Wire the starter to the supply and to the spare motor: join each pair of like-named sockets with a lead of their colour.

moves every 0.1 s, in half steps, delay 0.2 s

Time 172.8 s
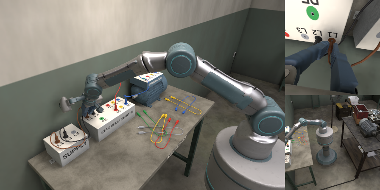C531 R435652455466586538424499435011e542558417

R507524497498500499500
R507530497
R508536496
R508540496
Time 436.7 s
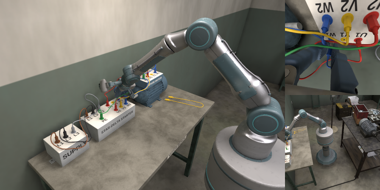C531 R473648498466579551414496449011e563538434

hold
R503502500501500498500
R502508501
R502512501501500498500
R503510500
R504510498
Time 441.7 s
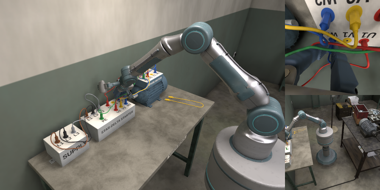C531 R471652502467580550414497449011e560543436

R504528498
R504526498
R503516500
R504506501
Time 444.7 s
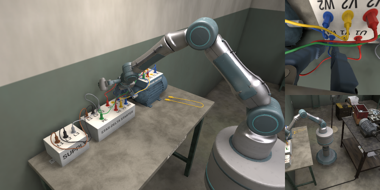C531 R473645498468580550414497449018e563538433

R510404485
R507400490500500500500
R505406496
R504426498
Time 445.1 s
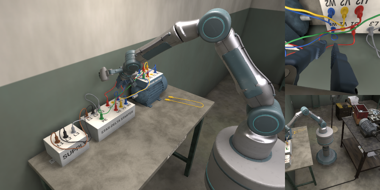C531 R476627494468580550414497449018e571529428

R503458500
hold
R503498500
hold
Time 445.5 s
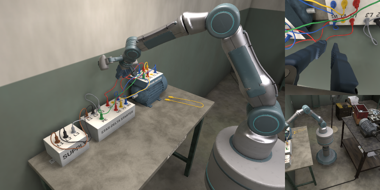C531 R476615493468580550414497449018e576524426

hold
R512470504502500501509
R526444508498502503500
R560436519485512511500
R592448532472524519500
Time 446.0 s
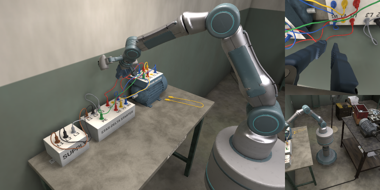C531 R476613494468580550414498449018e577524425

R606464540466530525500
R605482539463532525500
R597496536463534525500
R589504533463534525500
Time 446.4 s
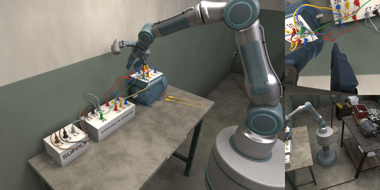C531 R493603499464584541409478464027e592516425

R583506531463532525500
R580510532461532524500
R579514530460534526500
R576518531462534527500
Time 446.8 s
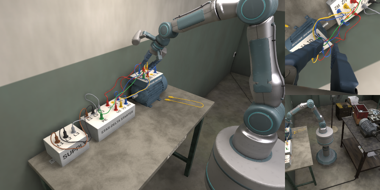C531 R512603506455585528411455495027e604513427

R576522531462534527500
R573526531460534526500
R569530531460534526500
R566534531461534529500
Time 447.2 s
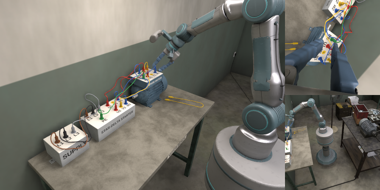C531 R529607513443581516425441531027e611512432

R564540530461534529500
R562546531460534526500
R556554532460534526500
R550560533462534527500
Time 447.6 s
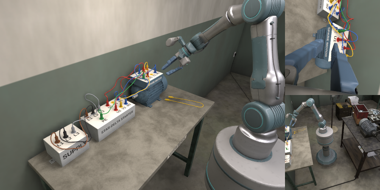C531 R543615520430571509451443565027e615515441

R543568532462534527500
R537576531462534527500
R525588530462536527500
R517596529462534527500
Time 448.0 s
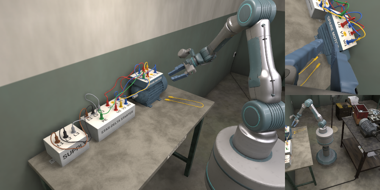C531 R554628528419558510481459589027e619523457

R505606528463532525500
R497610525466530525500
R490600518477522516500
R489578512490512508500
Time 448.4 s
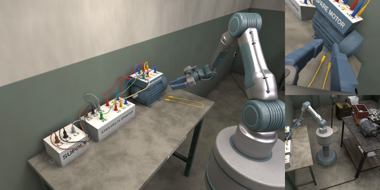C531 R558649535412544516511485598027e621539476

R491548506496504502500
R496528502
R498510499
hold
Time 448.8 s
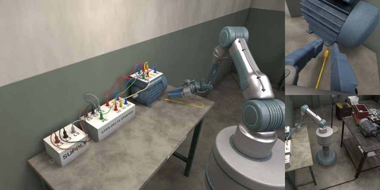C531 R556666538410539521522499598027e620555488

hold
hold
hold
hold
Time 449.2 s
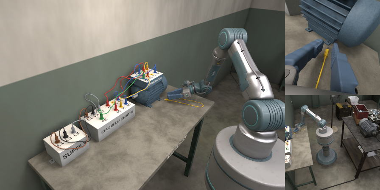C531 R556668539410539521522499598027e619556489

hold
R495498497
hold
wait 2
R496504495500502500493
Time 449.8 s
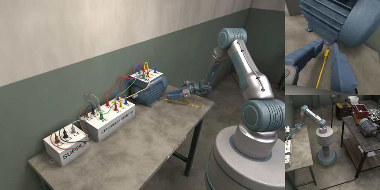C531 R555668539410539521522499598027e619556489

R493510493500504500500
R493516493
R498520496
R500520497
R500518497
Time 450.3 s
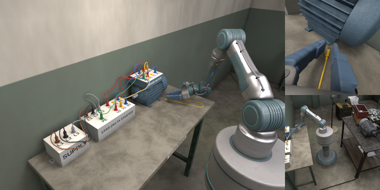C531 R554670538411539522524499597020e618557489

R500512497
R500510497
hold
hold
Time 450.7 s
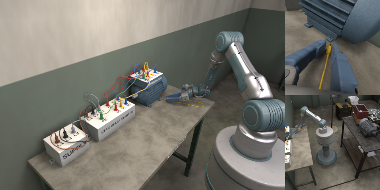C531 R554675538411539522523499597020e618561491

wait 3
R502502497
R502500497501502498480
hold
hold
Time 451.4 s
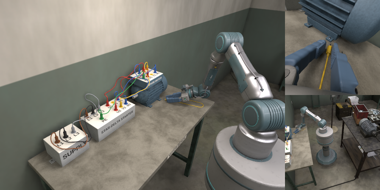C531 R555675538410538522523498597020e618561492

hold
hold
hold
R502498497
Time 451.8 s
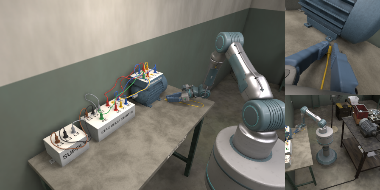C531 R555675538411538523524498597011e618561491

R502474497503498500500
R508444496508494499500
R525410493523486494500
R545394488536476491500
R564396486542472488500
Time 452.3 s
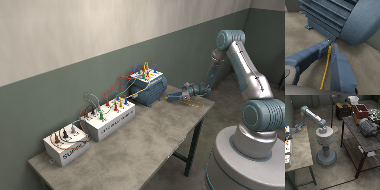C531 R556670538410538523523495597011e619556489

R574408485545470488500
R576420485545468485500
R575428484544466482500
R572434484545466480500
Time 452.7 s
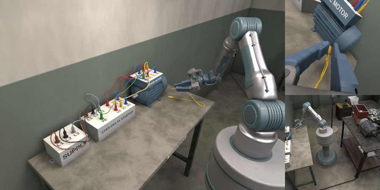C531 R568649535410540518503466594011e628540478

R569438485545468480500
R566440485544466479500
R562442487542466478500
R560444488540466477500
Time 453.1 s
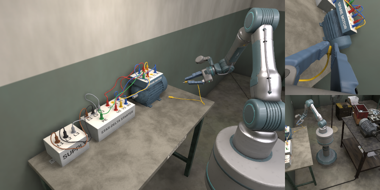C531 R584635532413548511476438575011e636529466

R557444488539466476500
R554442489539464476500
R548440490538464473500
R546440490538464473500
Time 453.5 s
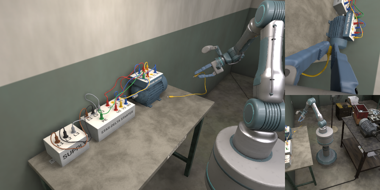C531 R597623529420560507449427545011e638521455

R543438491537466472500
R542434493535466471500
R539430493535464471500
R533428494535464471500
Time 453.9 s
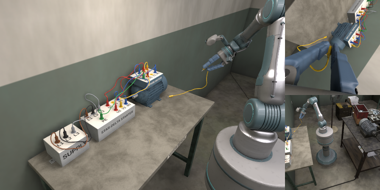C531 R607611528432573506427432508011e637515443

R531426495533464470500
R526422494532464468500
R522416496532466468500
R517408497533466470500
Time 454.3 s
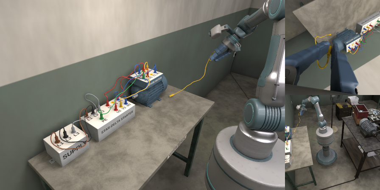C531 R615596527448585510417453471011e635510432

R513404499532466471500
R508412499527474475500
R504426501520484482500
R501448498511492491500
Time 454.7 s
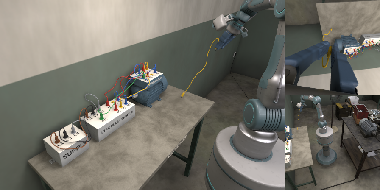C531 R619577527465591520421482442011e632508420

R500466497
hold
R500494497
hold
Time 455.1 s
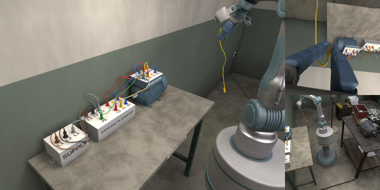C531 R620566527471592527425495435011e631507416

hold
hold
hold
hold
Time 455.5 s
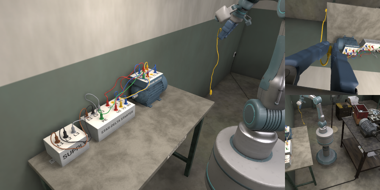C531 R620565527471592526424495435011e631507416

hold
hold
hold
hold
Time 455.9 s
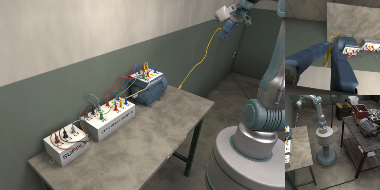C531 R620565527471592526424495435011e631507416

hold
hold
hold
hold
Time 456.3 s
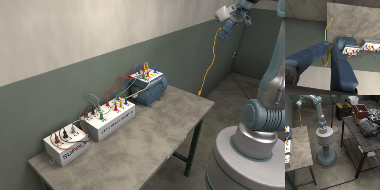C531 R620565527471592526424495435011e631507416

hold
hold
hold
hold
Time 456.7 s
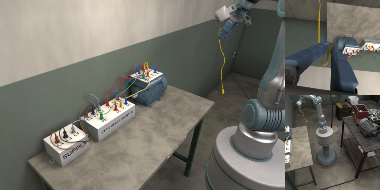C531 R620565527471592526424495435011e631507416

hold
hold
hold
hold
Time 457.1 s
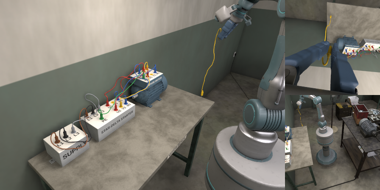C531 R620565527471592526424495435011e631507416

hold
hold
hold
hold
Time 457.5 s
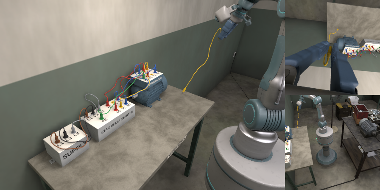C531 R620565527471592526424495435011e631507416

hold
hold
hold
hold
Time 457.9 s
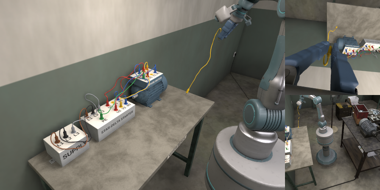C531 R620565527471592526424495435011e631507416

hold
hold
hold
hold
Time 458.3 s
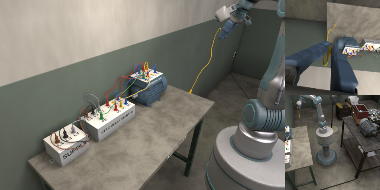C531 R620565527471592526424495435011e631507416

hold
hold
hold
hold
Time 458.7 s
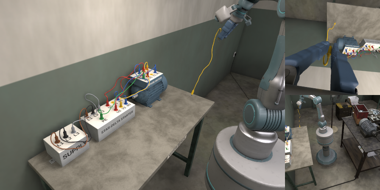C531 R620565527471592526424495435011e631507416

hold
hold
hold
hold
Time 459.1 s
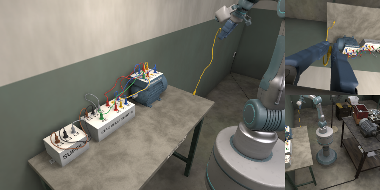C531 R620565527471592526424495435011e631507416

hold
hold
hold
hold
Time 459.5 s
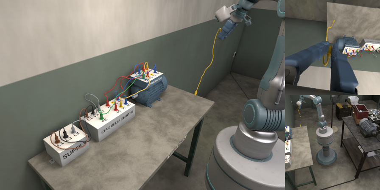C531 R620565527471592526424495435011e631507416

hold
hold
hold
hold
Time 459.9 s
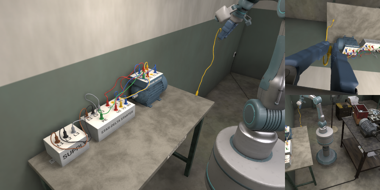C531 R620565527471592526424495435011e631507416

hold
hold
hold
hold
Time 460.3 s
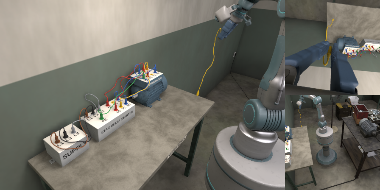C531 R620565527471592526424495435011e631507416

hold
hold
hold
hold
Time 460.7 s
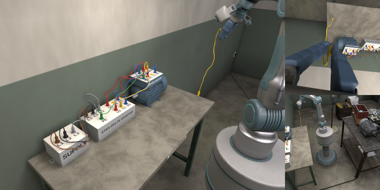C531 R620565527471592526424495435011e631507416

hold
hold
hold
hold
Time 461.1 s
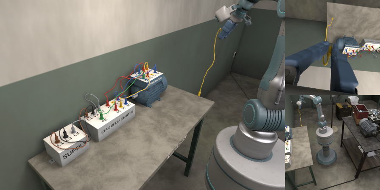C531 R620565527471592526424495435011e631507416

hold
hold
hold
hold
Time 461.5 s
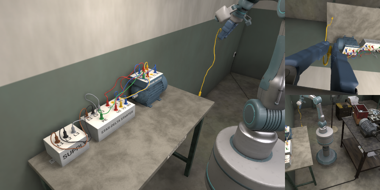C531 R620565527471592526424495435011e631507416

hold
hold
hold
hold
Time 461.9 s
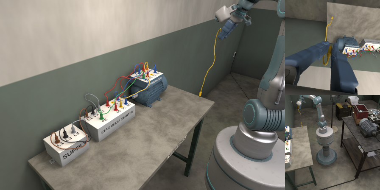C531 R620565527471592526424495435011e631507416

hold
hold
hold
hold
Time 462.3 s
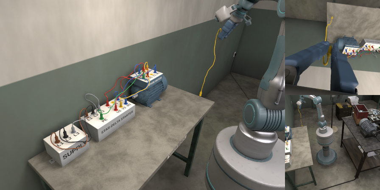C531 R620565527471592526424495435011e631507416

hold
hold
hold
R453476452
R405456409
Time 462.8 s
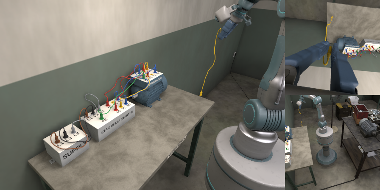C531 R620565527471592526424495435011e631507416

R383460384
R386484387
R389500393
R389500393
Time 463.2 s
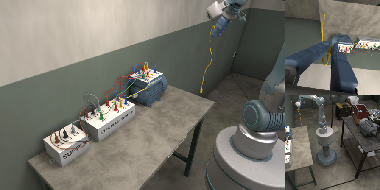C531 R601559509472592528424496435011e630506401

R388498391498498503500
R388498391
R388498391
R387504390
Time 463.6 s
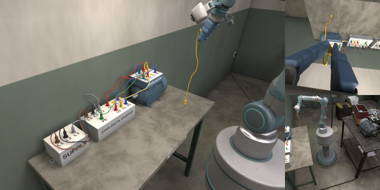C531 R577560487472592528424496435011e637507387

R387536390
R392564396
R417552420
R446524445
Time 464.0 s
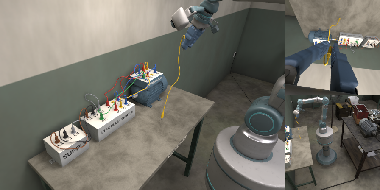C531 R553565465472592528424496435011e645508388

R465520456497496500500
R472534453497494498500
R465556442496486492500
R456572430494478488500
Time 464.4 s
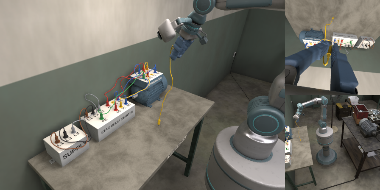C531 R541572453471592526425496434011e644507394

R443580431493478485500
R437582439493480485500
R428580457495484487500
R421578474497488491500
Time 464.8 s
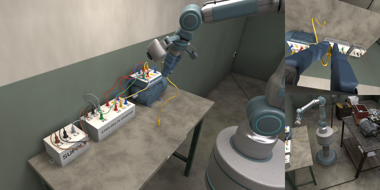C531 R530588440477595520435500424011e636506400

R412572497498494496500
R409566519498498499500
R408556541500504503500
R410548556501506506500
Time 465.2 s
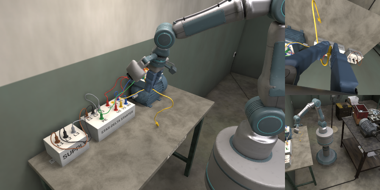C531 R512604436483597516440502420011e613507406

R413540569503508509500
R416536578504510512500
R419532585504512512500
R421530589505512513500
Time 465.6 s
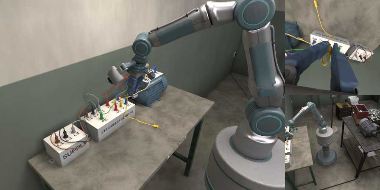C531 R493615449481597517436501423011e591514412

R426530592504510515500
R431530596506510516500
R434534598507510515500
R441540595506510512500
